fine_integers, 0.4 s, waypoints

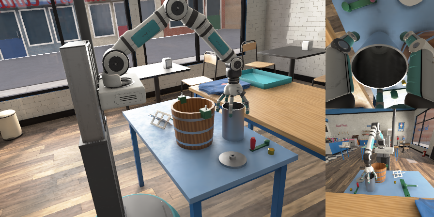R 646 -12 892, -1 0 -100, -57 82 0, 146, tips 0 -80 147, 76 -25 147, 48 66 147, -48 66 147, -76 -25 147. Base. Camera 38 -1109 1412, 18 91 -37, 97 -23 -10
64581,-1153,89202,9389,-29926,-20,14556,0,-8022,14696,7639,-2468,14674,4759,6562,14696,-4764,6559,14697,-7639,-2469,14674,0,0,0

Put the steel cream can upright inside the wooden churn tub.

64619,-1171,88618,9392,-29944,-7,11738,0,-6857,14693,5955,-1980,14668,3791,5155,14692,-3749,5157,14692,-5955,-1981,14668,1,-1,0
